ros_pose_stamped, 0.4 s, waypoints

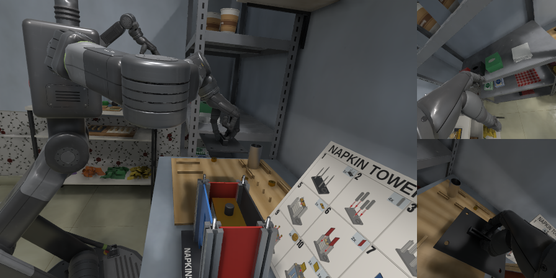R 400 -298 204, 0 1 -100, 95 -31 0, 9, tips 14 33 124, 23 57 126, 5 57 125, -10 43 56, -22 42 51. L 339 426 400, 0 0 -100, -100 0 0, 96, tips 15 12 123, 21 -106 124, 4 -106 125, -13 -107 122, -28 -104 102. Base. Camera 39 -859 399, 46 83 -30, 88 -46 9
right_pose: {position: {x: 0.4005, y: -0.2980, z: 0.2040}, orientation: {x: -0.810, y: -0.587, z: 0.000, w: 0.003}}
right_gripper: {position: 0.0088}
right_thumb: {thumb_x: 0.0145, thumb_y: 0.0329, thumb_z: 0.1241}
right_index: {index_x: 0.0231, index_y: 0.0565, index_z: 0.1257}
right_middle: {middle_x: 0.0052, middle_y: 0.0569, middle_z: 0.1251}
right_ring: {ring_x: -0.0100, ring_y: 0.0432, ring_z: 0.0557}
right_little: {little_x: -0.0218, little_y: 0.0422, little_z: 0.0507}
left_pose: {position: {x: 0.3394, y: 0.4260, z: 0.3996}, orientation: {x: -0.707, y: 0.707, z: 0.000, w: 0.000}}
left_gripper: {position: 0.0960}
left_thumb: {thumb_x: 0.0150, thumb_y: 0.0120, thumb_z: 0.1231}
left_index: {index_x: 0.0211, index_y: -0.1056, index_z: 0.1242}
left_middle: {middle_x: 0.0040, middle_y: -0.1062, middle_z: 0.1253}
left_ring: {ring_x: -0.0126, ring_y: -0.1069, ring_z: 0.1215}
left_little: {little_x: -0.0282, little_y: -0.1044, little_z: 0.1022}
base: {forward: 0.0000, left: 0.0000, turn_left: 0.000}

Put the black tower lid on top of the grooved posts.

right_pose: {position: {x: 0.3613, y: -0.4387, z: 0.2302}, orientation: {x: -0.814, y: -0.580, z: -0.001, w: 0.004}}
right_gripper: {position: 0.0000}
right_thumb: {thumb_x: 0.0175, thumb_y: 0.0543, thumb_z: 0.1157}
right_index: {index_x: 0.0216, index_y: 0.0442, index_z: 0.1205}
right_middle: {middle_x: 0.0051, middle_y: 0.0464, middle_z: 0.1201}
right_ring: {ring_x: -0.0103, ring_y: 0.0427, ring_z: 0.0559}
right_little: {little_x: -0.0213, little_y: 0.0418, little_z: 0.0509}
left_pose: {position: {x: 0.3389, y: 0.4256, z: 0.4000}, orientation: {x: -0.708, y: 0.707, z: 0.001, w: 0.001}}
base: {forward: -0.0002, left: -0.0002, turn_left: 0.000}
